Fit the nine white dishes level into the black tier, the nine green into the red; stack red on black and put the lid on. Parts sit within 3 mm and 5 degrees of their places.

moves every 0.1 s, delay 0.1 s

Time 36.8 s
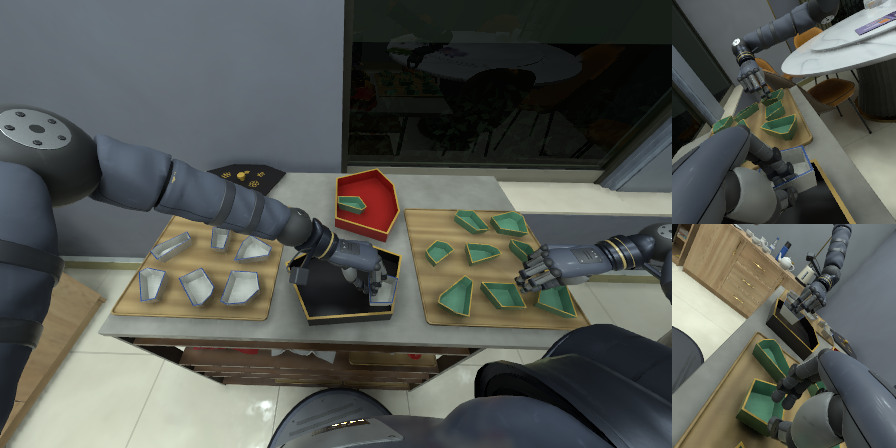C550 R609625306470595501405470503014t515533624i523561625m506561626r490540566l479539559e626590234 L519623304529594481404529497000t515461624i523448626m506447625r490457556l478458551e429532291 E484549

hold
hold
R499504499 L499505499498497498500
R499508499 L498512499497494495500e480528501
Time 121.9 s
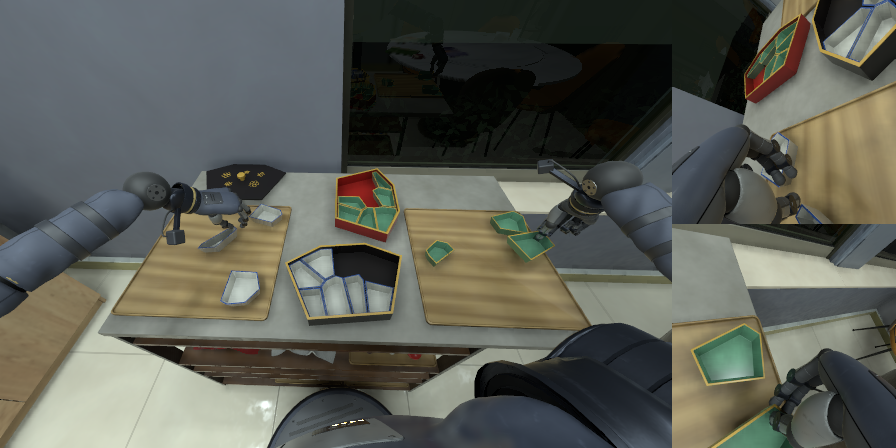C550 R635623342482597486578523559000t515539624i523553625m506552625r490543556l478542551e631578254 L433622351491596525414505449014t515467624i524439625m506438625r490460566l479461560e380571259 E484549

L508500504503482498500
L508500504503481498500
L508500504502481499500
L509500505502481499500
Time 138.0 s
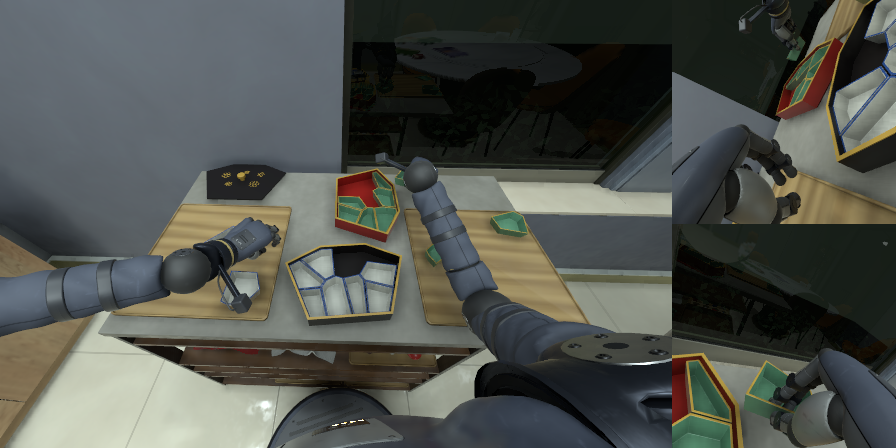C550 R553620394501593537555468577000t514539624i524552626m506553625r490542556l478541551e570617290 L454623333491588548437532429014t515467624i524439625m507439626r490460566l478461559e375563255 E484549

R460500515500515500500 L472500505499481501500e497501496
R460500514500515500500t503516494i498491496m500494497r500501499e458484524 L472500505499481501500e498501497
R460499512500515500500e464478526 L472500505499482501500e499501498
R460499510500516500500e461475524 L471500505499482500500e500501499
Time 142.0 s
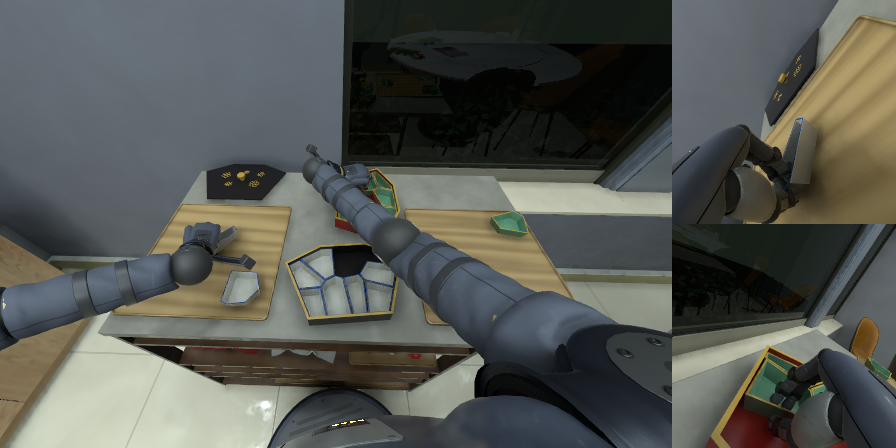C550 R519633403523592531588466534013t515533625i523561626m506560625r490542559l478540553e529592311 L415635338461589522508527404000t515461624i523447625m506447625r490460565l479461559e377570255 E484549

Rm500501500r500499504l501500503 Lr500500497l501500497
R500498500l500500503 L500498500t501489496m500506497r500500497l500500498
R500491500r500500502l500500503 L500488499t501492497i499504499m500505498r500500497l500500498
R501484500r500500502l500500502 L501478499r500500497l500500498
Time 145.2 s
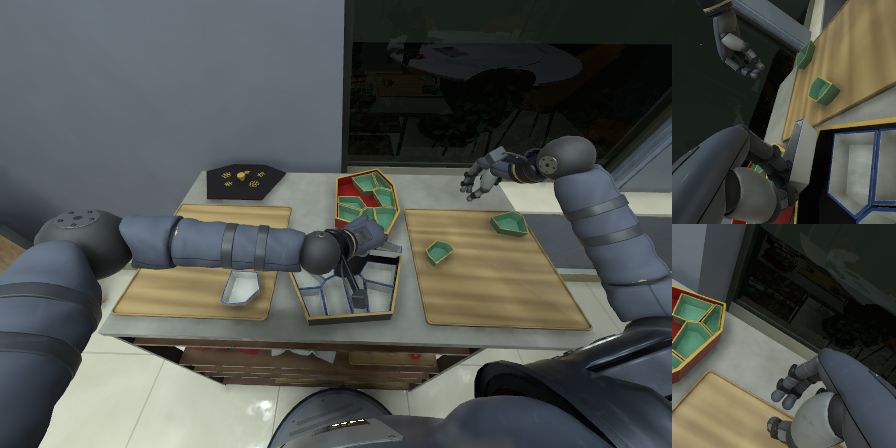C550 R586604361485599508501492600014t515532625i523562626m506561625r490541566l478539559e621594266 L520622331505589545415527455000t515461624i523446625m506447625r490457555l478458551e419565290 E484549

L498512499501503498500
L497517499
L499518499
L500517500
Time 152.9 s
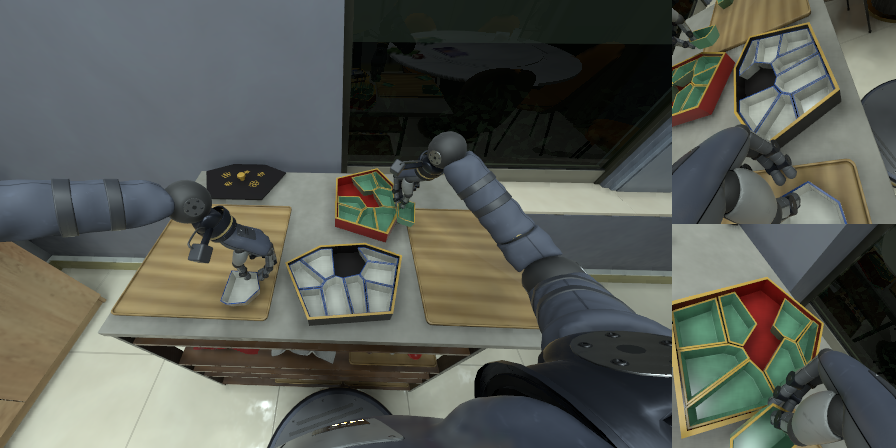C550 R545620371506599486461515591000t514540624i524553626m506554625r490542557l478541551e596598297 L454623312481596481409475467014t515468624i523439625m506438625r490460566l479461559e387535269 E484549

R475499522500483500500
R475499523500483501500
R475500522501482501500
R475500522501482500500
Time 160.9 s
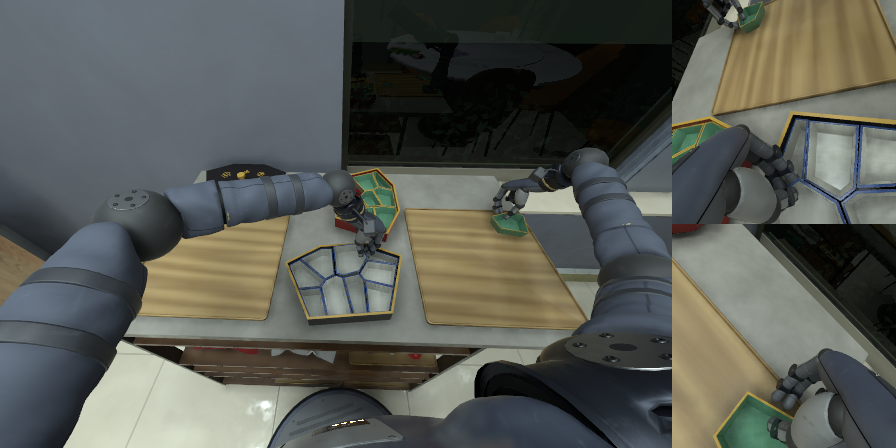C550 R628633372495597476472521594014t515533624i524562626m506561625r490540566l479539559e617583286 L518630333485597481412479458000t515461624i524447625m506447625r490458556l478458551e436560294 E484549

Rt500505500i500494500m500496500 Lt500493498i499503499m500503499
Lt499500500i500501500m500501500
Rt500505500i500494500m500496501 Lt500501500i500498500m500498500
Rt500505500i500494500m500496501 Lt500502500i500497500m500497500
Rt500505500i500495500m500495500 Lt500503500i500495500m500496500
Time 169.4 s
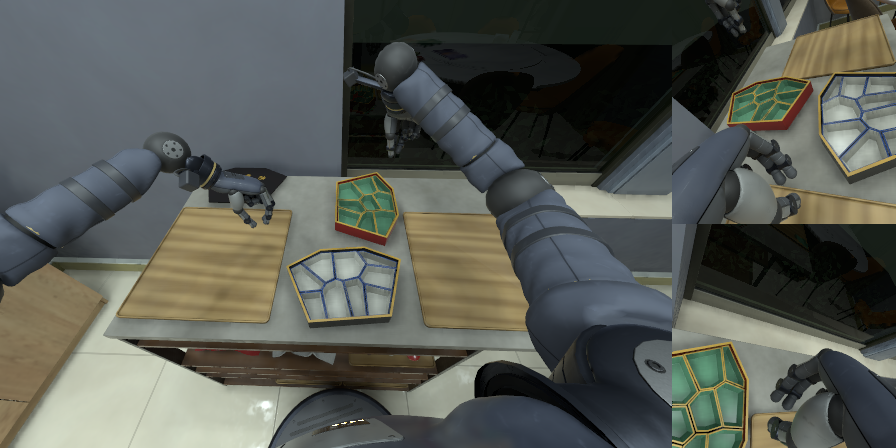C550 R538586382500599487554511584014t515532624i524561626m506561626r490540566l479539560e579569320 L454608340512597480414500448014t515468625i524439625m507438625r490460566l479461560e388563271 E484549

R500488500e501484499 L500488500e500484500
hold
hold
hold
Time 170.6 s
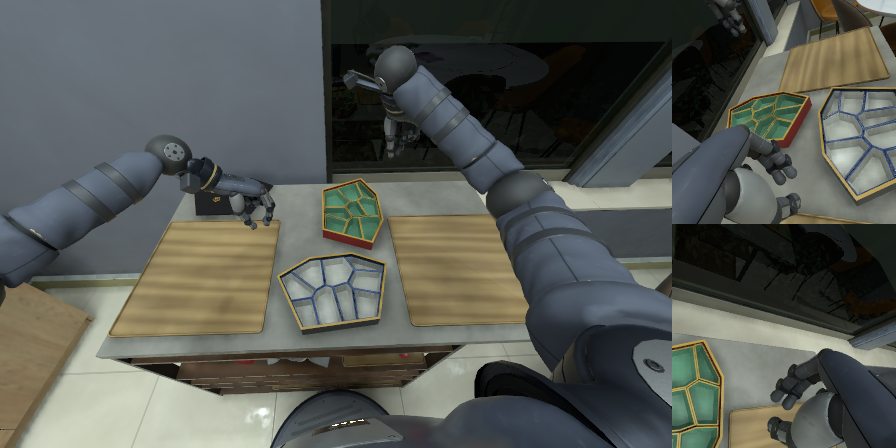C550 R538587382501599487554511584014t515532624i524561626m506561626r490540566l479539560e579571320 L454609340513597480414500448014t515468625i524439625m507438625r490460566l479461560e388565270 E484549

B500500433
L501500500 B500500429
R500500499 B500500427
B500500429
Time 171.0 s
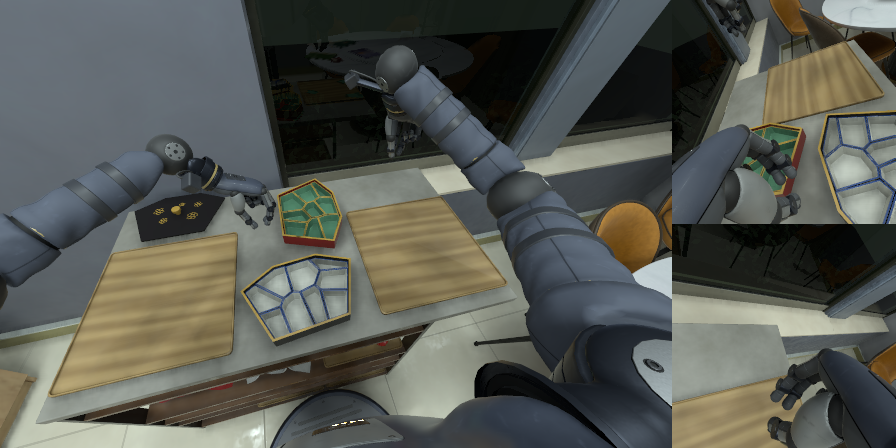C550 R538587382500599487554511584014t515532624i524561626m506561626r490540566l479539560e579571319 L454609340513597480414500448014t515468625i524439625m507438625r490460566l479461560e388565271 E484549

B499500434
B499500441
B500500451
B500500463
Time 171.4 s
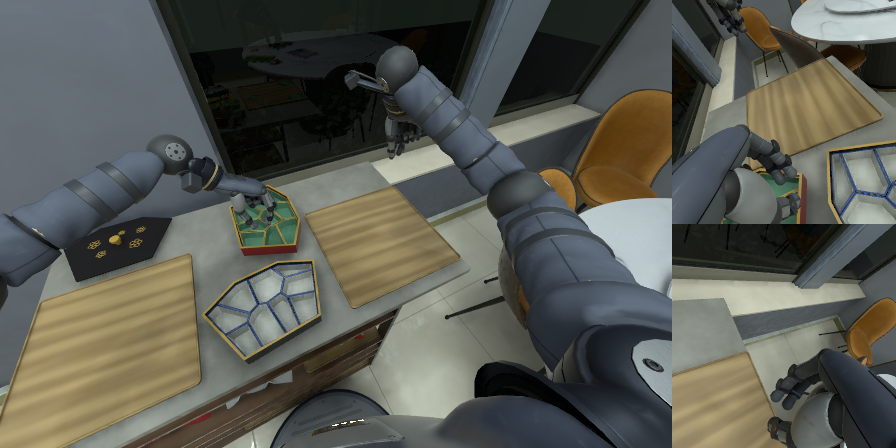C550 R538587382500599487554511584014t515532624i524561626m506561626r490540566l479539560e579571320 L454609340513597480414500448014t515468625i524439625m507438625r490460566l479461560e388565271 E484549

R498500501 L498500499 B500500477
R497499500 B500500491
R497499500 L497500499
hold
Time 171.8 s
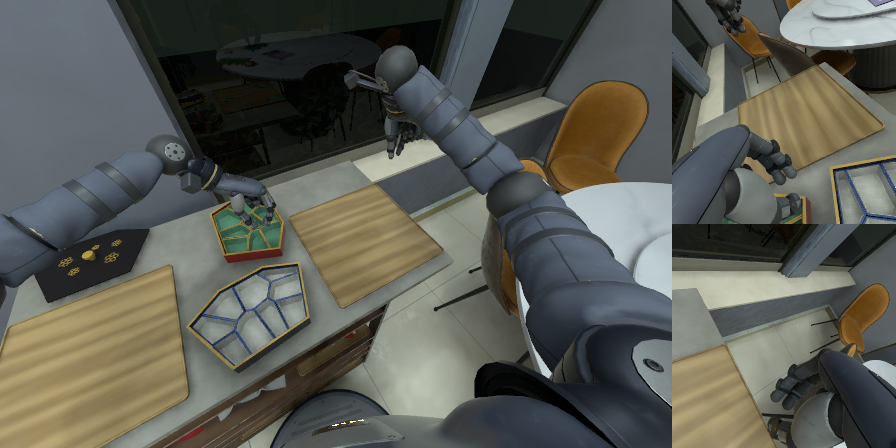C550 R537587382500599487553511584014t515532624i524561626m506561626r490540566l479539560e579571320 L454609340513597480414500448014t515468625i524439625m507438625r490460566l479461560e388565270 E484549

hold
hold
hold
E508501
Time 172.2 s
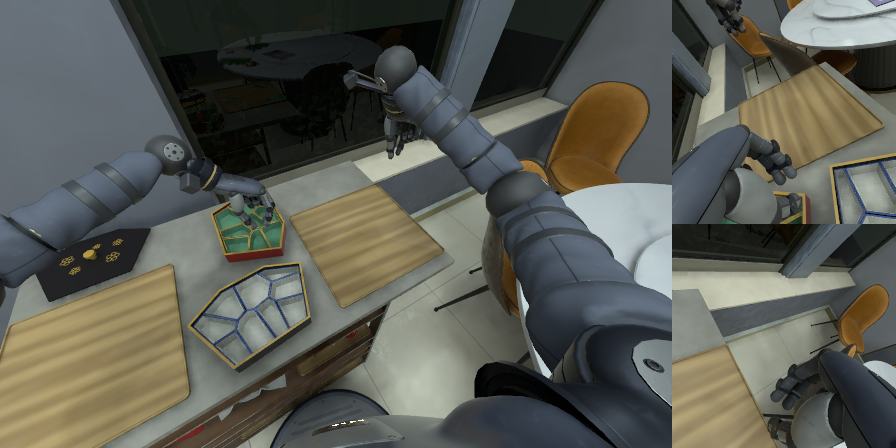C550 R537587383500599487554511584014t515532624i524561626m506561626r490540566l479539560e579571320 L453609340513597480415500448014t515468625i524439625m507438625r490460566l479461560e388565270 E484549

E532502
E564504
E589506
E595506
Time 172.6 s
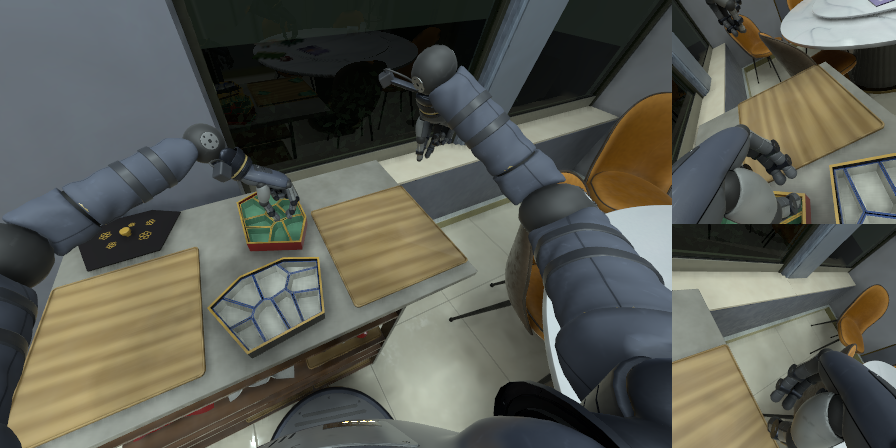C551 R571587371498599487570511570014t515532624i524561626m506561626r490540566l479539560e598570301 L480609348508597477405500468014t515468625i524439625m507438625r490460566l479461560e401564294 E497550

E579505
E549503
hold
hold
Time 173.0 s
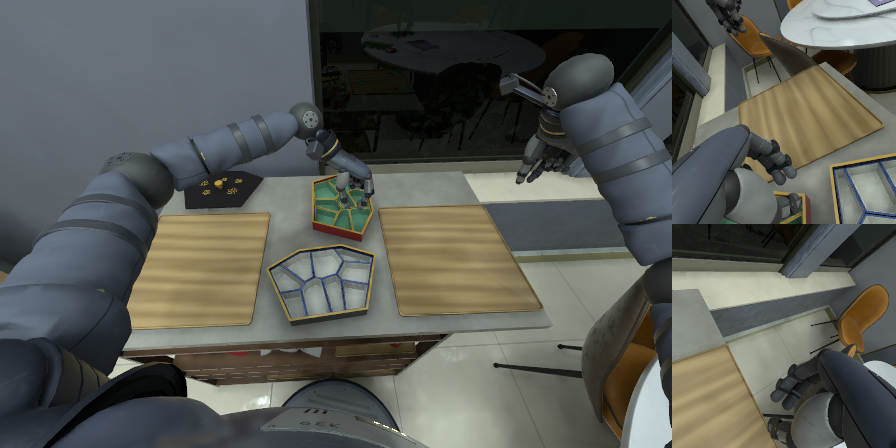C552 R608586347494599488587511549014t515532624i524561626m506561626r490540566l479539560e615570272 L514608349502597476400500494014t515468625i524439625m507438625r490460566l479461560e423564318 E512551

hold
hold
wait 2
R493504502500494499500t500495500i499505500m500505500 L494505511504500501500t500504500i500495501m500496500
R485509504499488499500 L488511523508501503500
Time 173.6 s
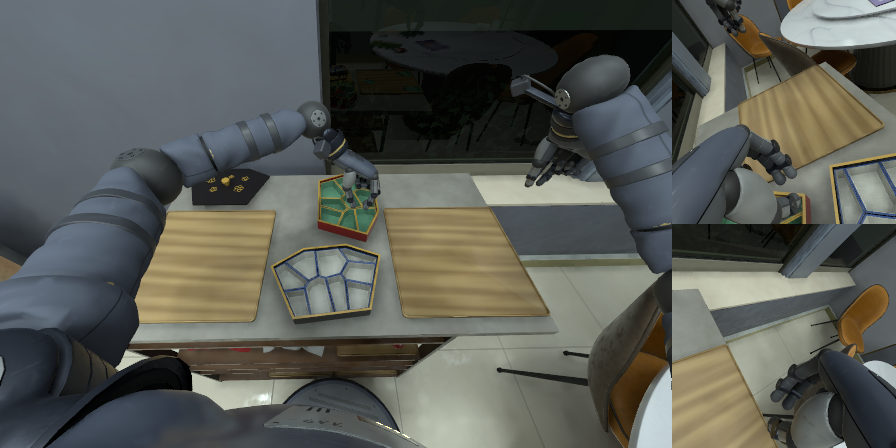C552 R609586346494599488587511549014t515532624i524561626m506561626r490540566l479539560e615570271 L515608350501597477400500495014t515468625i524439625m507438625r490460566l479461560e424564319 E513551

R479512506498485498500 L483516531510501504500i500496500
R477513507499483498500 L481518535512502505500
R476514507499481498500 L479519538513502505500
R476514507499481498500 L480519537513501505500
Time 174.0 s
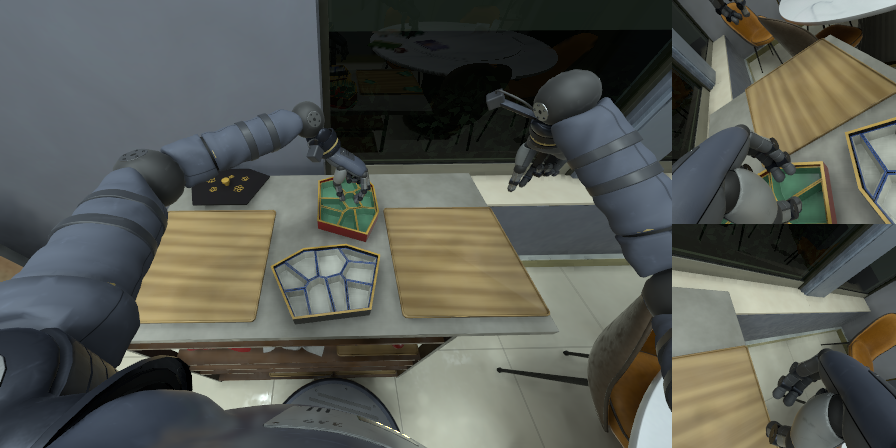C552 R600592349500599485573510568023t514528624i523566626m506566626r490540566l479539560e614573272 L507616364494600493400494497022t515472625i524434625m507434626r490460566l479461560e426565319 E513551

R476514507499481497500 L481519537513501505500e504501500
R476514506499481497500 L481519537513502504500e505500501
R477514506500481498500 L480518537513502504500
R477514506500481498500 L480519537514501505500
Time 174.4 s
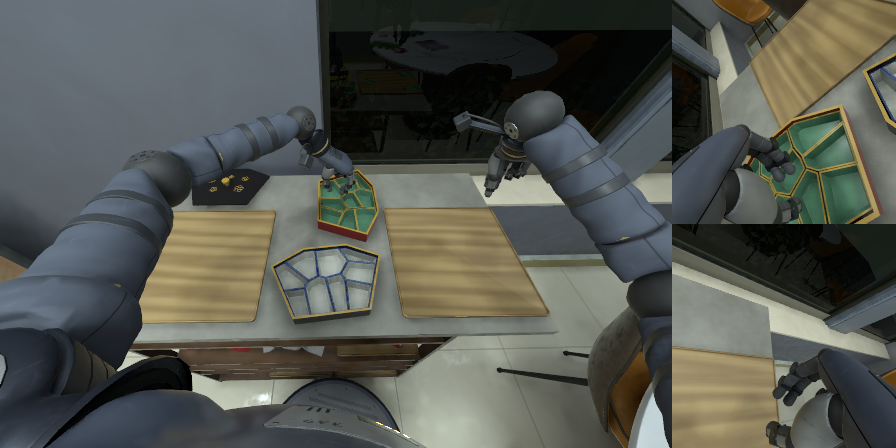C552 R590598352509598485550508586024t514528624i523566626m506566626r490540566l479539560e612576272 L498624381488599512401488498023t515472625i524434625m507434626r490460566l479461560e428566320 E513551

R476514506500481498500 L480519537514501505500
R476514506500482498500 L481519536513502504500
R476515506500482497500 L484515531511502503500
R476515506501481497500e497503501 L488512523509501503500
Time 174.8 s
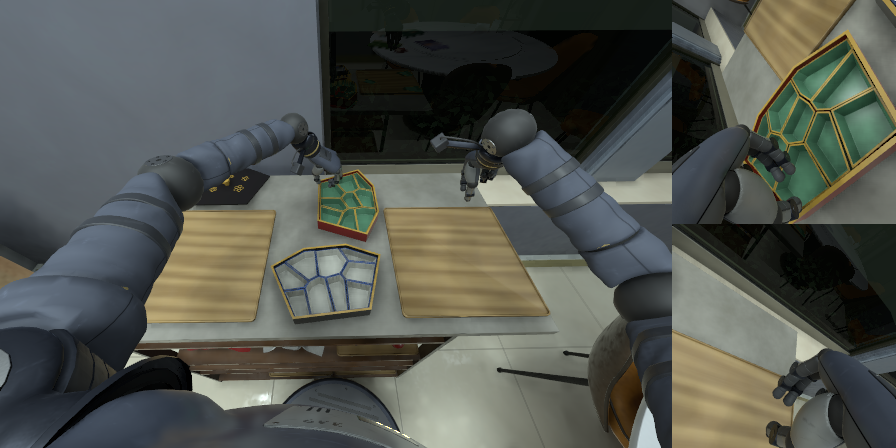C552 R580604355517598488524507597024t514528624i523566626m506566626r490540566l479539560e609579273 L489632398482593531402482497023t515472625i524434625m507434626r490460566l479461560e433569320 E513551

R477514506501481498500 L493506513
R477513505501481498500
R476514505501481498500
R477514506502482498500 L500500500
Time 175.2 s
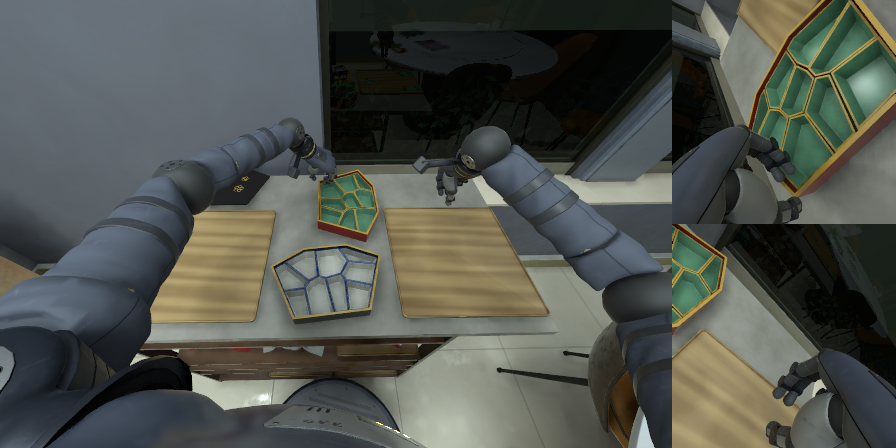C552 R569611358523597495495506600024t514528624i523566626m506566626r490540566l479539560e607581274 L486634403480591536402480497023t515472625i524434625m507434626r490460566l479461560e435570320 E513551

R477514506502482498500
R477514505502481498500
R477514505502481498500
R478514505502481498500
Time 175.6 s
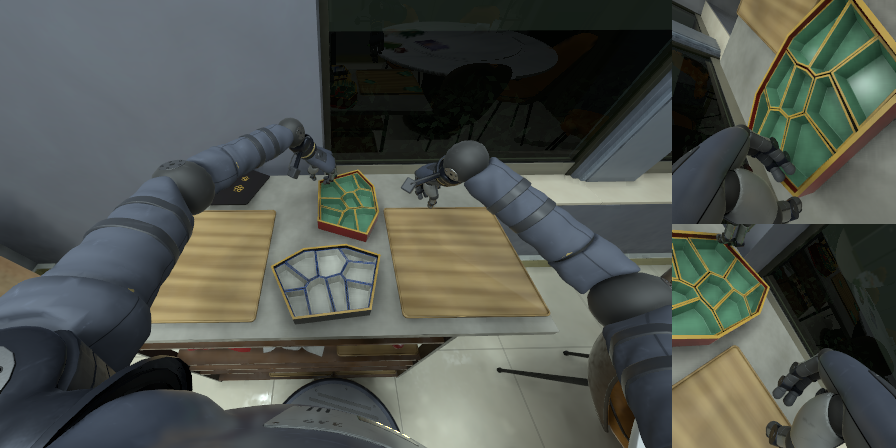C552 R559617360527596505468504594024t514528624i523566626m506566626r490540566l479539560e605584275 L486634403480591536402480496023t515472625i524434625m507434626r490460566l479461560e435570320 E513551

R477514506502481499500
R477515506502481499500
R478515505502482499500
R478514505503482499500
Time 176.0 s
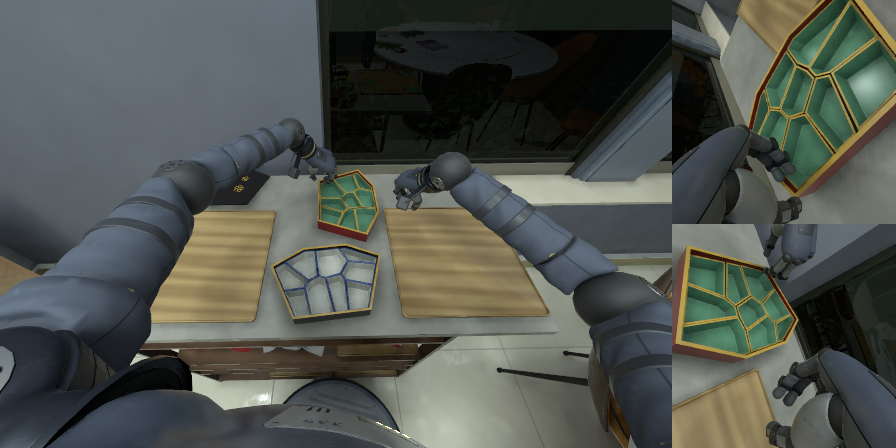C552 R549623363526595515442503581024t514528624i523566626m506566626r490540566l479539560e601586276 L486634403480591536402480496023t515472625i524434625m507434626r490460566l479461560e435570320 E513551

R477514505503481499500
R478514505503481499500
R478513506503481499500
R479512506503482500500
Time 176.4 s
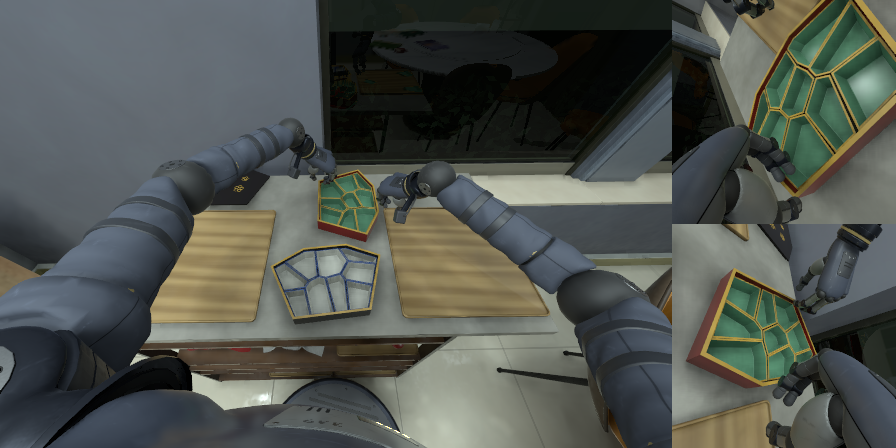C552 R539630366522594526421501562024t514528624i523566626m506566626r490540566l479539560e597588279 L486634403480591536402480496023t515472625i524434625m507434626r490460566l479461560e435570320 E513551

R481511505502485500500
R486510503502488500500
R493505502
R498502500501498500500
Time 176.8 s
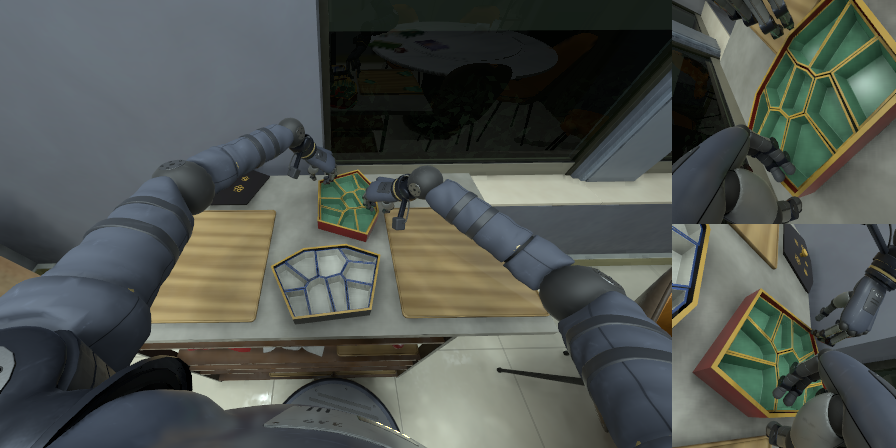C552 R532634368516593533410500544024t514528624i523566626m506566626r490540566l479539560e593588280 L486634403480591536402480496023t515472625i524434625m507434626r490460566l479461560e435570320 E513551

hold
hold
hold
hold
R500504500 L499504499
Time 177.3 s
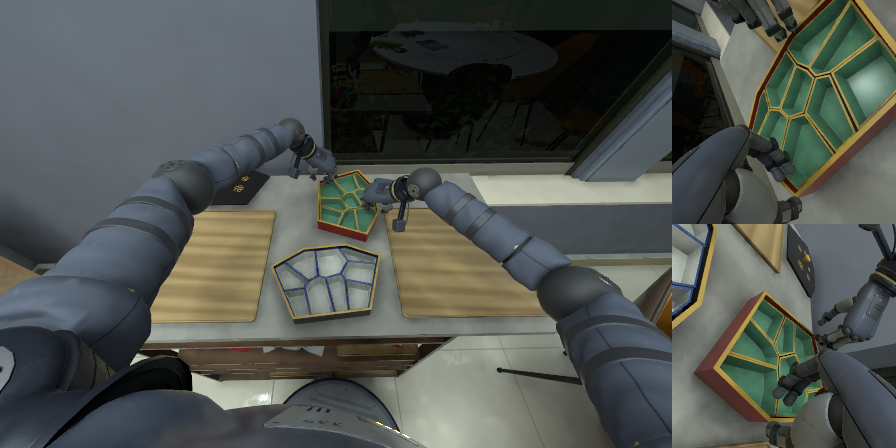C552 R531634368516593534410500543024t514528624i523566626m506566626r490540566l479539560e593589280 L486634403480591536402480496023t515472625i524434625m507434626r490460566l479461560e435570320 E513551

R499509499e500500500 L499509499
R499513499 L499513499
R500514500 L500515499
R500515500 L500515500
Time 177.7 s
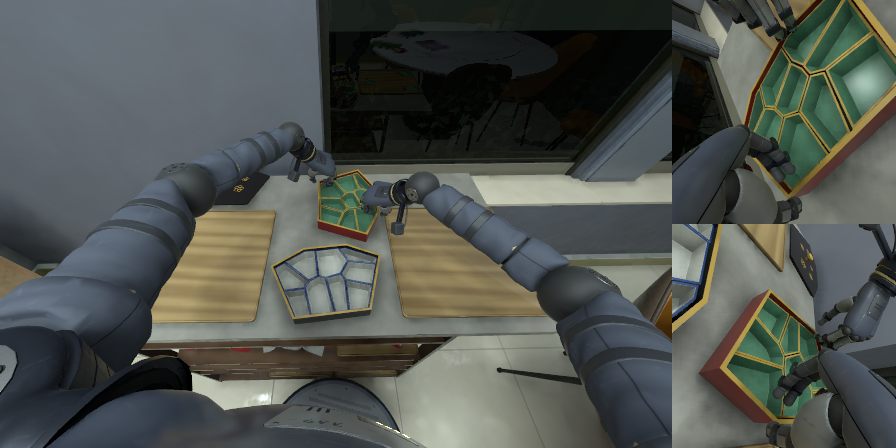C552 R531639368516593534410500543024t514528624i523566626m506566626r490540566l479539560e592590280 L486639403480591536402480496023t515472625i524434625m507434626r490460566l479461560e436573320 E513551

R500513500 L500513500
R500511500 L500511500
R500508500 L500508500
R500506500 L500506500
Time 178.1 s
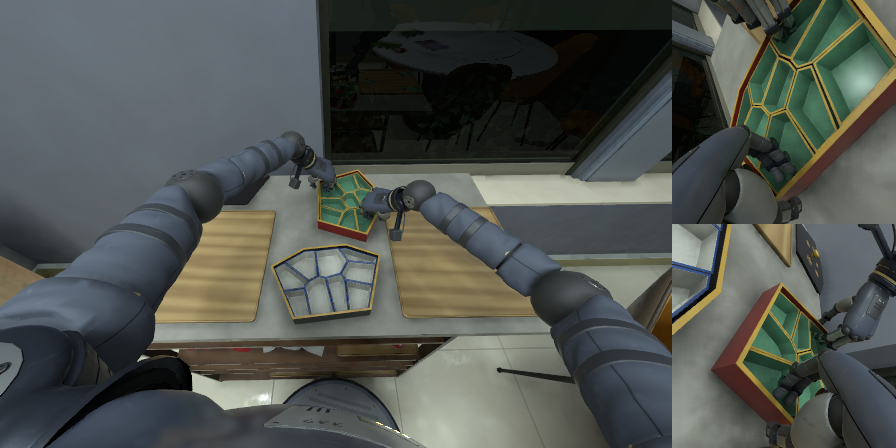C552 R531644368516593534410500543024t514528624i523566626m506566626r490540566l479539560e591592279 L486644403480591536402480496023t515472625i524434625m507434626r490460566l479461560e439575319 E513551

R500504499 L500504500
hold
hold
R500501501499500500500t501504500i501495500m500495500 Lt500494500i500502501m500505500
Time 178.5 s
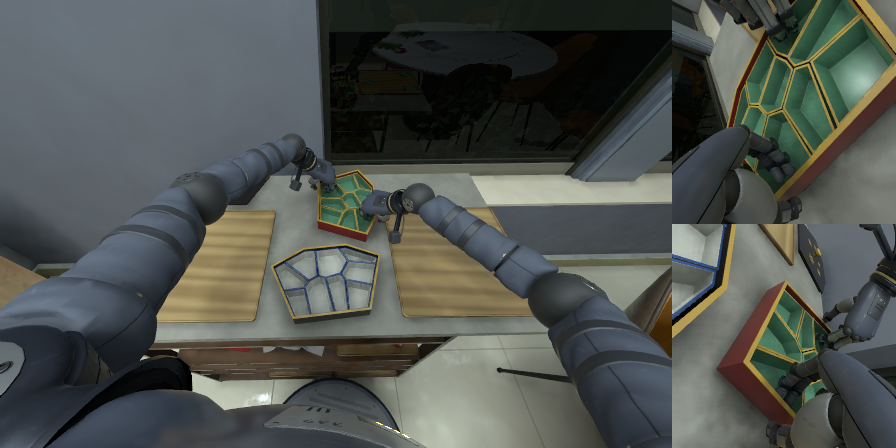C552 R531645368516593534410500543024t514528624i523566626m506566626r490540566l479539560e591592279 L486645403480591536402480496022t515472625i523436625m507434626r490460566l479461560e439576319 E513551

Rt501505500i501494500m500494500 Li500503501
Rt500505500i500493500m500494500 Lt500494500i500504501m500506500
Rt500504500i500493499m500494499 Lt500494500i501505500m500506500
Rt500504500i500493499m500494499 Lt500500499i501506500m500506500
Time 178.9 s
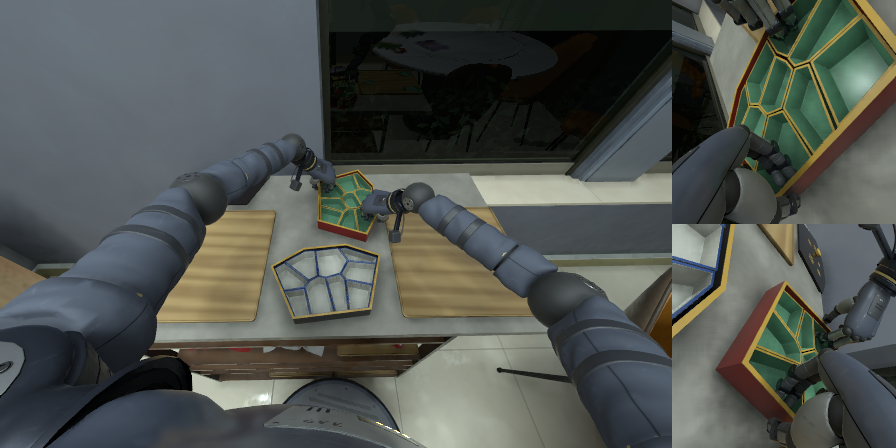C552 R531645369516593533410500543012t515533624i524560626m506560626r490540566l479539560e591592280 L486645403480591536402480496012t515467625i523440626m507440626r490460566l479461560e439576319 E513551

Rt500504500i500497500m500495500 Li500500499m500506499
R501501500t500501500i499499500m501500500 Lt500500499i500499499m500506499
Rt501510497i498495498m500496498r500500499l500500499 Lt501487497i499506498m499504498l500500499
Rt503523490i497488495m499489494r500500497l500500498 Lt503473490i498513496m498510494r500500497l500500497
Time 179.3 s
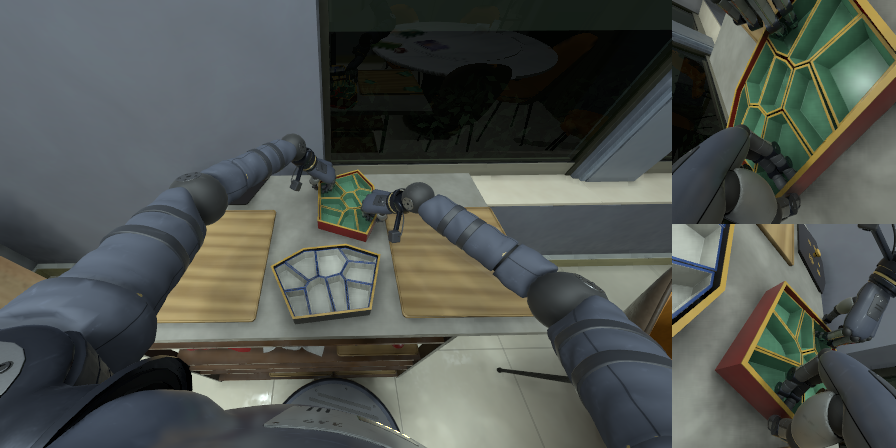C552 R531645368516593533410500543008t515535625i524557626m507557626r490540566l479539560e591592279 L486645403480591536402480497009t515468624i524441625m507445626r490460566l479461560e439576319 E513551

Rt505535482i496480491m498483490l501500497 Lt505461482i496519493m498517490l501500497
Rt505537480i496479490m498481489r500500497l501501497 Lt506459478i496521491m499519488r500500497l501499497
Ri498478490m498481489r500500497 Lr500500497l501499498
Rt505536480r500500497l500500498 Lr500500497l500500498
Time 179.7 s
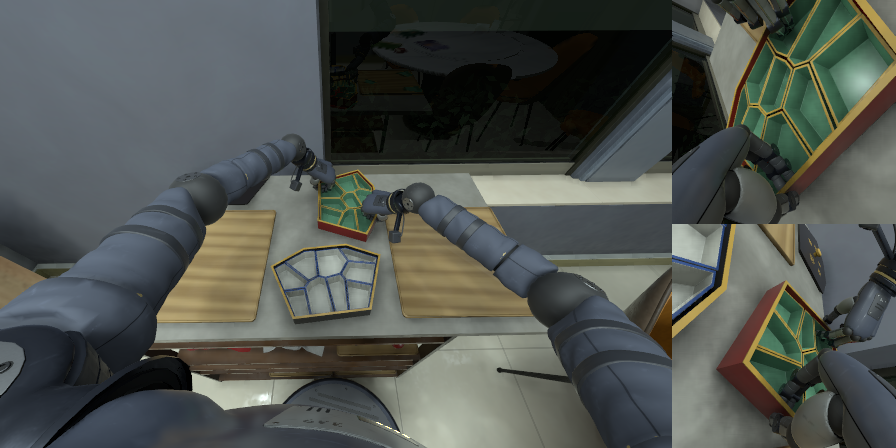C552 R531645369516593533410500543004t516537624i524556625m507556625r491540562l479539556e591592280 L486645403481591536402480497005t514465624i519444625m505445625r490460562l479460556e439576319 E513551

Rt504537479i494480490r500500497l500500498 Li501520491r500500497l500500498
Ri493481491r500500497l500500498 Lt506460478r500499497l500500498
Rl500501498 Lr500499497l500499498
Ri495480490r499501498l500501498 Lt505460478l500499498
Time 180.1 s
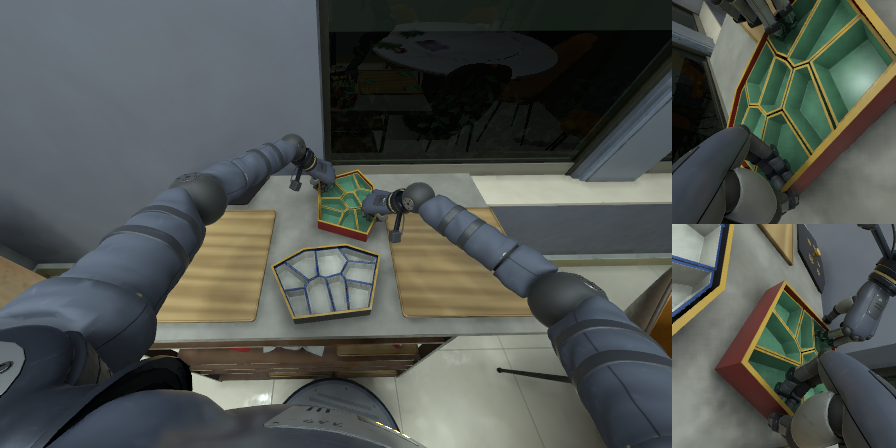C552 R531645369516593534410500543004t516537624i525556625m506555625r491540558l479540554e591592279 L486645403481591536402481497005t515465624i522444625m505445625r490459558l479460553e439576319 E513551

R501500499t504537479l500501498 Lm500518489r500499498l500499498
R501499499r500501499 L498500499t504460478
R500495499r500502499l500501499 L498496499r499499499l500499499
R500489500 L499491499r499498499
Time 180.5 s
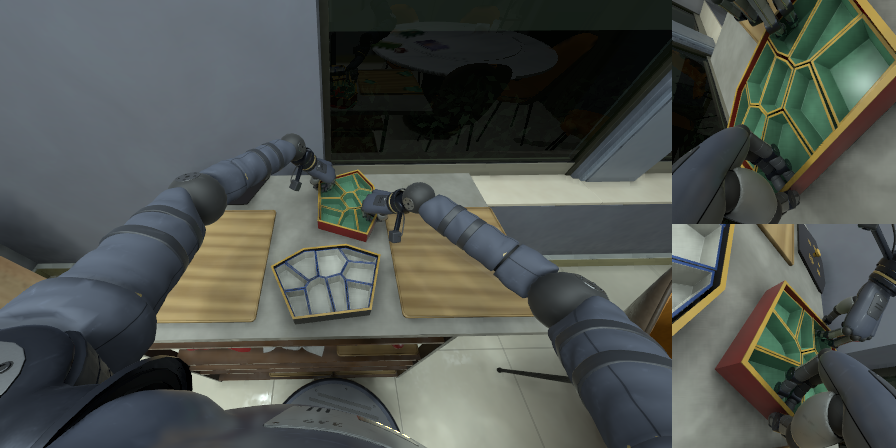C552 R531645368516593533410500543004t516537624i525556625m506555625r490541557l478541551e591592279 L486645403481591536402481497005t515464624i522444625m505445625r490458556l478459551e438576319 E513551

R500482500 L499484500t503460478
R500477499 L499478500
R500476498501499500500t503537479 L499476498501499501500
R501477498501498500500 L498477496501498501500m500518490e485485501
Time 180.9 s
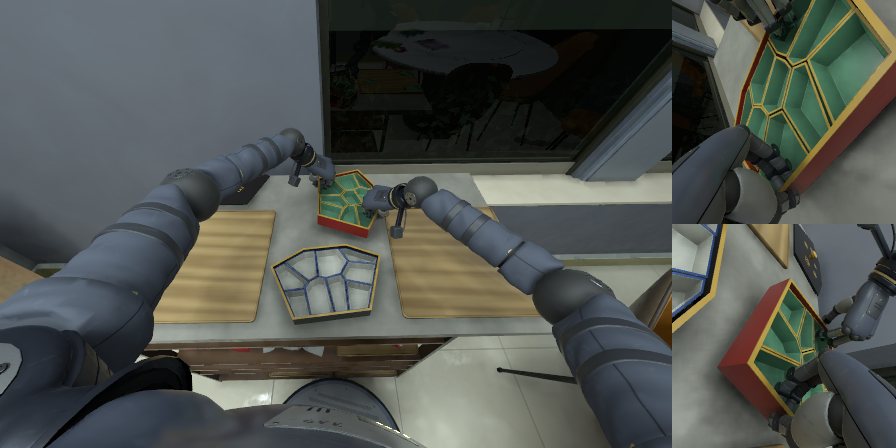C552 R531639368516593533410500543003t516537624i525556625m506555625r490542556l478542551e593589279 L486639402480591536402480496004t516464624i522444625m505445625r490457556l478458551e435572319 E513551

R501480496500496499500 L496480491500496500500t502461479
R502483495500494499500 L494483486500494500500
R503490492500491500500m499483490 L492490478501491501500i497520490
R504495490500488500500 L491495471501488501500
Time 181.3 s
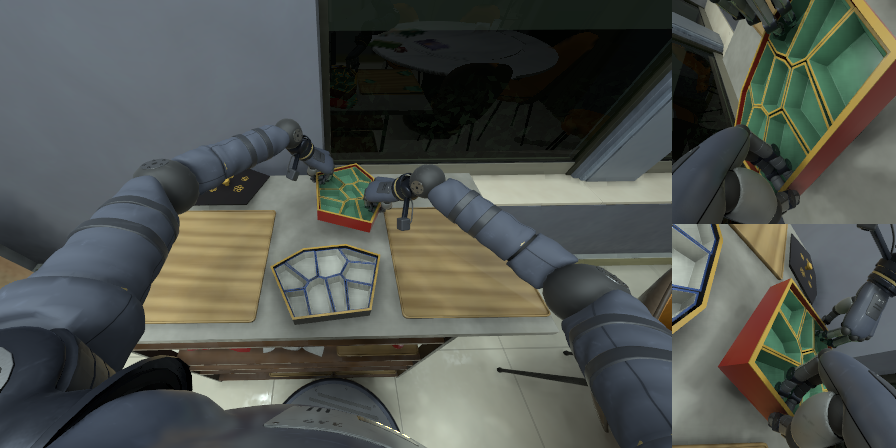C552 R532632367513593534407500536003t516537624i525556625m506555625r490542556l478542551e596587279 L484632398478591535402481489004t515464624i522444625m505446625r490457556l478458551e424568318 E513551

R504498489500486500500 L490498465500485500500m500517490
R504498489501484499500 L490497461500484500500t500460478i494519491
R503499488501483499500 L490497459500483501500e472490489
R502498489500483500500 L491498458500483501500i495520490e476492489
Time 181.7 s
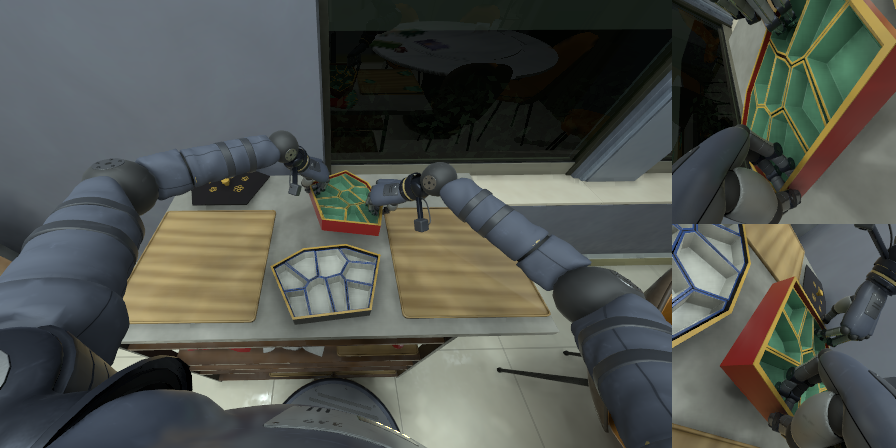C552 R533631363505593537401500515004t516537624i525556625m507555625r490542556l478542551e598587278 L480632382471591530407481468004t516464624i522444625m505446625r490457556l478458551e409564313 E513551

R501498489500483500500 L492498458499483500500t500461479i499521490
R500498490500483499500 L493498458499483500500
R498499490500483499500 L494499459499483501500i498520490
R498498491500484500500 L495499459499483501500t499461478i498520490
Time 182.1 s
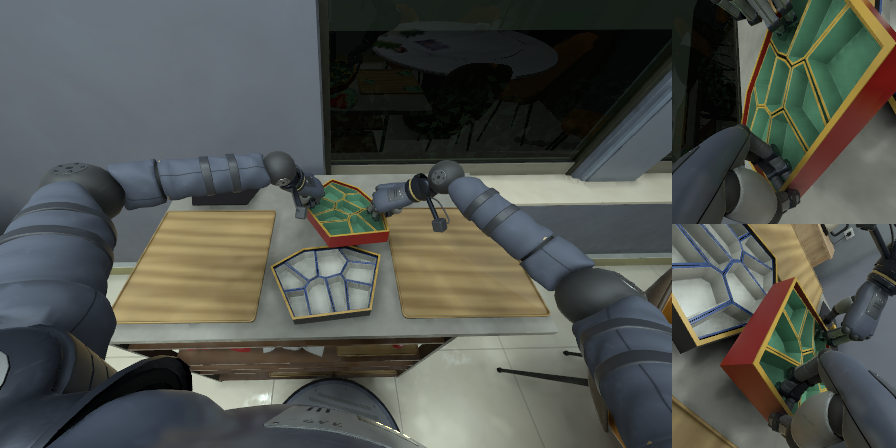C552 R533632358496593536401500489004t516537624i525556625m507555625r490542556l478542551e597587279 L476631364465591521418481445003t516464624i521445625m505446625r490457556l478458551e402565308 E513551

R497498491500484500500 L497499458499483501500t499461479
R496498491501483499500 L498498458500483501500e498503498
R495498491501483499500 L498498459500483501500e503503501
R494498491500483500500 L499499459499483501500
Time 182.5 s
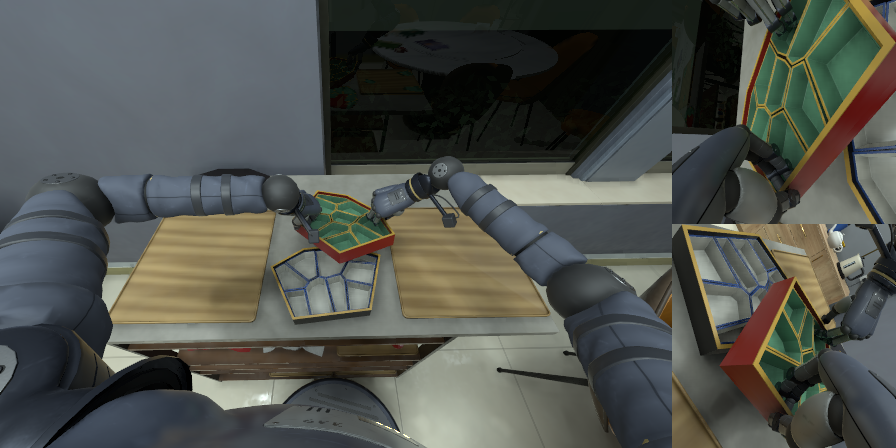C552 R531632355486593534407500464004t516537624i525556625m507555625r490542556l478542551e594586281 L475631346460591512435481426003t516464624i523445625m506446625r490457556l478458551e400567307 E513551

R493498491500483500500 L501499459499483501500t498461479
R492497491501484499500 L501499460499483501500m499516491
R491498490501484499500e491493508 L502499460499484500500
R490498490501483500500 L503499460499484500500
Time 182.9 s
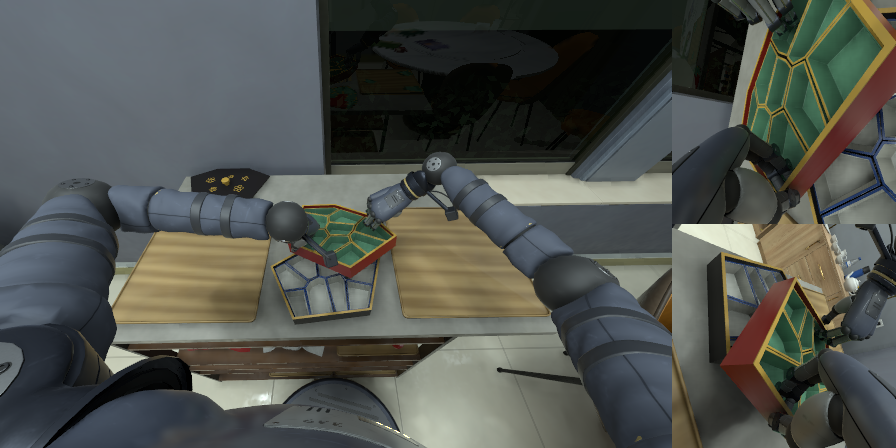C552 R527631351478593530418499442004t516537624i525556625m507555625r490542556l478542551e589584284 L475631328459591501456481412004t516464624i523445625m507446625r490457556l478458551e404572308 E513551

R489498490500483500500 L504498461499483501500t498462479
R488498490500484499500 L505499463499484501500e525514508
R488499491501486499500 L505500467499486501500e524508509
R490499491501488500500 L504500472498488501500e521507507
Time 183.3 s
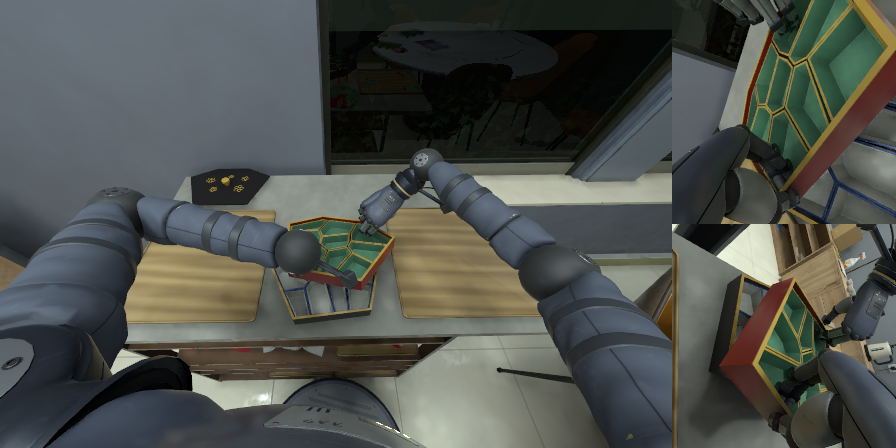C552 R522632346472593523435500424004t516537624i525556625m507555625r490542556l478542551e583583287 L477631311460591491479482404004t516464624i523445625m508446625r490457556l478458551e414578311 E513551

R493498493500491500500 L504499479498491500500t497461479m497516491e517504506
R495498496500494500500 L503499486499494500500e512498506
R497498498 L501499493e506496504
hold
